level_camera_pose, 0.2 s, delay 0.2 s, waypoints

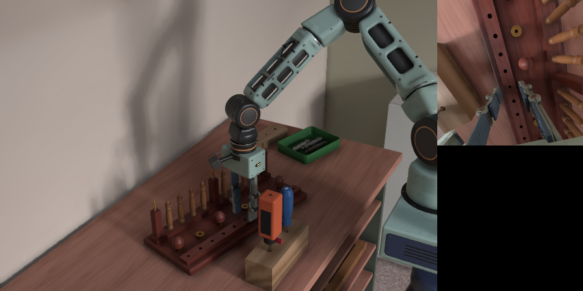R 33 870 1238, 0 100 0, -70 0 71, 41. Base. Camera 938, -2 48 88, 100 4 0
R508718559500600500430500571041 B500500500

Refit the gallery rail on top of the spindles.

R508723559500600500430500571041
